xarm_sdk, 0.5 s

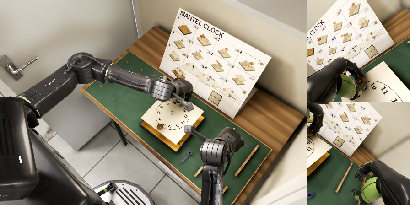R 498 -257 132, 0 0 -100, 100 0 0, 29, tips 14 25 124, 24 68 125, 6 68 125, -10 40 66, -21 39 60. L 570 -26 100, 0 1 -100, -100 -3 0, 15, tips 16 -33 123, 23 -62 125, 5 -63 125, -9 -40 62, -21 -40 55. Base. Camera 153 -343 1007, 32 39 -87, 68 -73 -8
right.set_servo_cartesian([498.4, -257.2, 132.4, 179.9, 0.2, 90.3])
right.set_gripper_position(254)
right.move_thumb(14.4, 24.6, 124.5)
right.move_index(24.0, 68.3, 124.9)
right.move_middle(6.0, 68.4, 125.3)
right.move_ring(-9.9, 40.5, 66.1)
right.move_little(-21.3, 38.9, 59.6)
left.set_servo_cartesian([569.6, -25.7, 100.4, -179.9, 0.4, -88.5])
left.set_gripper_position(130)
left.move_thumb(16.1, -32.6, 123.3)
left.move_index(23.0, -62.1, 124.7)
left.move_middle(5.0, -62.6, 124.5)
left.move_ring(-9.4, -40.5, 61.7)
left.move_little(-20.6, -39.8, 55.5)
base.move(0.0, 0.0, 0.0)

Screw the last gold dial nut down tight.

right.set_servo_cartesian([498.7, -256.4, 132.3, 179.9, 0.2, 90.3])
right.set_gripper_position(251)
right.move_thumb(14.6, 24.7, 124.5)
right.move_index(23.6, 68.5, 124.9)
right.move_middle(6.0, 68.4, 125.1)
right.move_ring(-10.0, 40.6, 65.9)
right.move_little(-21.0, 38.8, 59.6)
left.set_servo_cartesian([570.3, -24.1, 100.4, -179.9, 0.4, -117.9])
left.set_gripper_position(3)
left.move_thumb(19.1, -67.6, 106.3)
left.move_index(20.4, -43.3, 117.7)
left.move_middle(5.6, -45.2, 116.2)
left.move_ring(-10.0, -41.3, 57.3)
left.move_little(-21.1, -40.8, 51.6)
base.move(0.1, -0.1, 0.0)
